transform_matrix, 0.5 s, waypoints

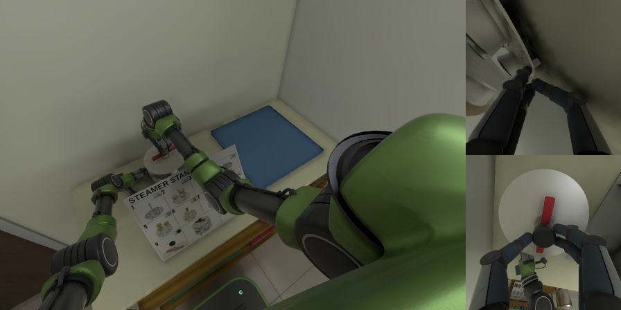R 735 -88 180, 0 0 -100, -91 -41 0, 31, tips 0 -25 145, 12 23 146, -12 22 146. L 781 22 22, 41 -77 -48, 32 62 -72, 0, tips 0 -9 135, 12 -27 158, -12 -12 156. Base. Head -33 51. Camera 97 -40 838, 52 -34 -78, -54 -84 0
right matrix: 0.406 -0.914 -0.001 0.735 -0.914 -0.406 -0.002 -0.088 0.002 0.002 -1.000 0.180; gripper: 0.031; thumb: 0.000 -0.025 0.145; index: 0.012 0.023 0.146; middle: -0.012 0.022 0.146
left matrix: -0.856 0.316 0.409 0.781 -0.142 0.618 -0.773 0.022 -0.497 -0.720 -0.484 0.022; gripper: 0.000; thumb: 0.000 -0.009 0.135; index: 0.012 -0.027 0.158; middle: -0.012 -0.012 0.156
base: 0.000 0.000 0.000
head: -0.576 0.898

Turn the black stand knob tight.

right matrix: 0.994 -0.105 -0.001 0.735 -0.105 -0.994 -0.006 -0.088 -0.001 0.006 -1.000 0.181; gripper: 0.042; thumb: 0.000 -0.030 0.145; index: 0.012 0.029 0.146; middle: -0.012 0.029 0.146
left matrix: -0.858 0.313 0.407 0.779 -0.134 0.629 -0.766 0.021 -0.496 -0.712 -0.498 0.015; thumb: 0.000 -0.011 0.134; index: 0.012 -0.010 0.155; middle: -0.012 -0.010 0.155
head: -0.579 0.898
